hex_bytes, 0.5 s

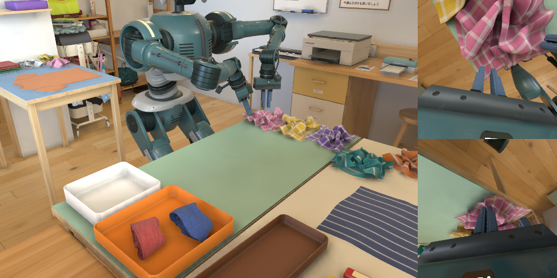R 162 523 1378, 37 93 2, -5 0 100, 2. L 246 525 1472, 0 100 -8, -99 -1 -13, 14. Base. Camera 565, 0 42 91, 100 1 0

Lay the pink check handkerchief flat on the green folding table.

800800800800800800FBC7F681A86A81E7B3635A94800800800
